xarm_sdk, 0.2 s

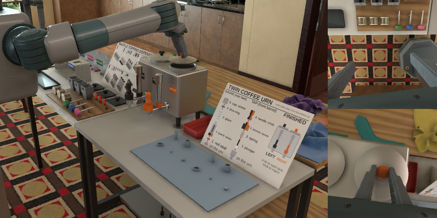R 824 -173 349, 41 -5 -91, -14 -99 0, 29. L 421 473 431, 0 0 -100, 0 -100 0, 128. Base. Camera -402 -1267 790, 65 64 -41, 71 -71 1
right.set_servo_cartesian([824.1, -172.7, 349.1, -179.7, -24.7, -8.1])
right.set_gripper_position(191)
left.set_servo_cartesian([420.7, 473.0, 430.6, 180.0, 0.2, 0.1])
left.set_gripper_position(850)
base.move(0.0, 0.0, 0.0)

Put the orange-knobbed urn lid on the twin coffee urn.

right.set_servo_cartesian([825.9, -173.3, 347.7, -179.8, -25.1, -8.2])
right.set_gripper_position(0)
left.set_servo_cartesian([419.8, 472.6, 431.1, 180.0, 0.1, 0.1])
